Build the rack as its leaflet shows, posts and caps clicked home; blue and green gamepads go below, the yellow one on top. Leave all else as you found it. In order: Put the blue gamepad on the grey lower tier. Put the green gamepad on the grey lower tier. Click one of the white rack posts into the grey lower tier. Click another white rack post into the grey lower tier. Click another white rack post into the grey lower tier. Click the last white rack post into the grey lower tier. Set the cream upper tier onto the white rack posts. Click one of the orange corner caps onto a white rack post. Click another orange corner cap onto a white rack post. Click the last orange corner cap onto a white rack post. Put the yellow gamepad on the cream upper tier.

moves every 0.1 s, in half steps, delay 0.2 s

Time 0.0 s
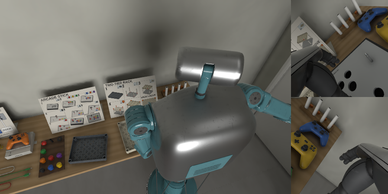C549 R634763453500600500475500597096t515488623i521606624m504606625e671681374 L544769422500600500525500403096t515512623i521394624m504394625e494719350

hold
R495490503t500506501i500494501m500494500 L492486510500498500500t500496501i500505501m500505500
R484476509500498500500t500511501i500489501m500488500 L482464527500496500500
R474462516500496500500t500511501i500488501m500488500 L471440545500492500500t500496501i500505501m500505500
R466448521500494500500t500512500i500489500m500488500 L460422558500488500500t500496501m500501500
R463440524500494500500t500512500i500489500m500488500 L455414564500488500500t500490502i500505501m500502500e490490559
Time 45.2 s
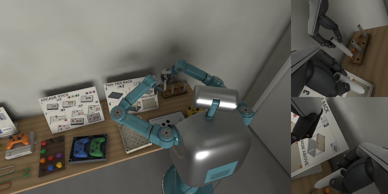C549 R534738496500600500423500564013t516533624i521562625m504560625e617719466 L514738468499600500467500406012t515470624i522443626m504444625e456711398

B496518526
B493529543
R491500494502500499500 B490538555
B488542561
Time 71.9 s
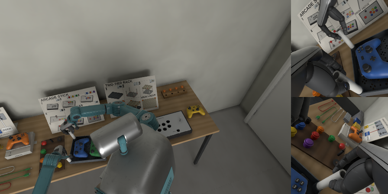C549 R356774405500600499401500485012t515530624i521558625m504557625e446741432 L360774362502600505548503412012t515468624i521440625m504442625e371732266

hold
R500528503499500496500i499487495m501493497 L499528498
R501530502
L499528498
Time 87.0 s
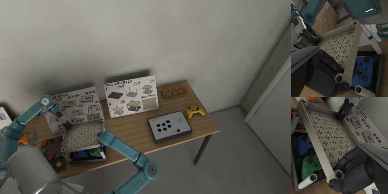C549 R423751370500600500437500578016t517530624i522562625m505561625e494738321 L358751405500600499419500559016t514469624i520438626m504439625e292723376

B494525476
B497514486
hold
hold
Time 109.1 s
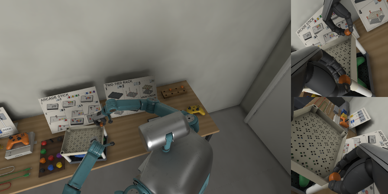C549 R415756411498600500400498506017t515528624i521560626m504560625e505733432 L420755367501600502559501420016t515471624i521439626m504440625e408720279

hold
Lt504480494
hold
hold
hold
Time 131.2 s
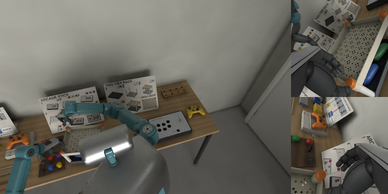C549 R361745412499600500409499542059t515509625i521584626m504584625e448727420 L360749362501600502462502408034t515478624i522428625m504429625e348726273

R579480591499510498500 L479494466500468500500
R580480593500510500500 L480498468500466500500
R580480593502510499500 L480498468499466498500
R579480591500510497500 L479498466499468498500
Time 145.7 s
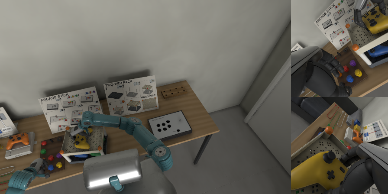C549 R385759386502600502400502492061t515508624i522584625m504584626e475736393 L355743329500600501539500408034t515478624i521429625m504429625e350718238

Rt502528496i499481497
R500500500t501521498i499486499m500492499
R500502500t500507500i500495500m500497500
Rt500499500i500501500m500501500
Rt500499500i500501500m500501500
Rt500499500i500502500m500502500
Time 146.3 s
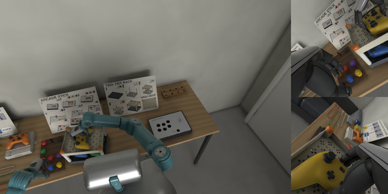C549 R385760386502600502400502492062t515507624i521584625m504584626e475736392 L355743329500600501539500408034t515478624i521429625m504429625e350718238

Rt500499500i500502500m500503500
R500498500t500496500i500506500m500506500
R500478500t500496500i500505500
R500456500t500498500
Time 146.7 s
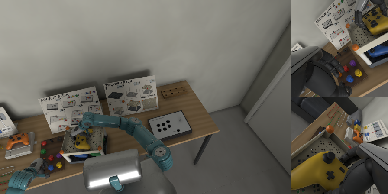C549 R385760386502600502400502492067t515505624i521586625m504587626e475736393 L355743329500600501539500408034t515478624i521429625m504429625e350718238

R503440500
R511434502
R544446513498512501500
R576462525498524501500
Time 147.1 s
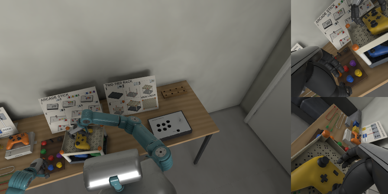C549 R386750386502600502400502492075t515502624i522591625m504592626e473730393 L355743329500600501539500408034t515478624i521429625m504429625e350718238

R598474531498530501500t500501500
R601478532498530501500e585504538
R600480530498530501500
R594482529498528501500
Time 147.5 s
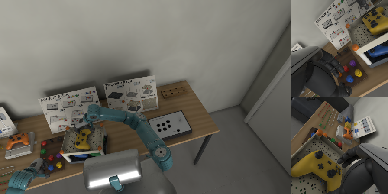C549 R399743390501600501400501506074t515502624i522591625m504592626e484731399 L355743329500600501539501408034t515478624i521429625m504429625e350718238

R575488523497522500500
R553492516499516498500
R527496508499510498500
hold
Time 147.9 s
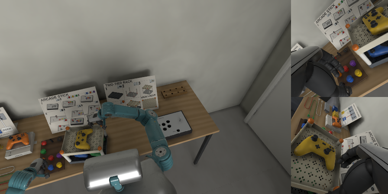C549 R418739396499600500403499526074t515502624i522591625m504592626e500731405 L355743329500600501539501408034t515478624i521429625m504429625e350718238

hold
hold
hold
hold
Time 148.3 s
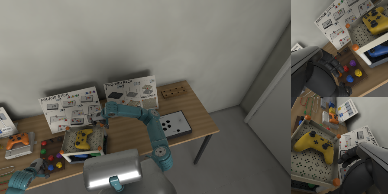C549 R422738397500600500405500530074t515502624i522591625m504592626e503731405 L355743329500600501539500408034t515478624i521429625m504429625e350718238

R503500500
hold
hold
hold
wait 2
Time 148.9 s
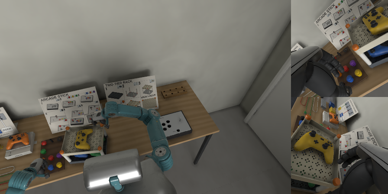C549 R422738397500600500405500530074t515502624i522591625m504592626e503731405 L355743329500600501539501408034t515478624i521429625m504429625e350718238

hold
hold
hold
hold
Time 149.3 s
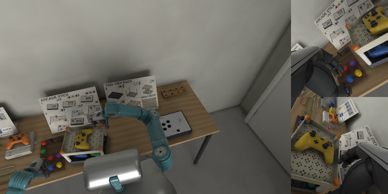C549 R422738397500600500405500530074t515502624i522591625m504592626e503731405 L355743329500600501539500408034t515478624i521429625m504429625e350718238

hold
hold
hold
hold
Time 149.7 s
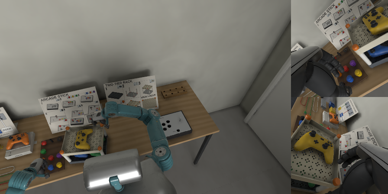C549 R422738397500600500405500530074t515502624i522591625m504592626e503731405 L355743329500600501539500408034t515478624i521429625m504429625e350718238

done
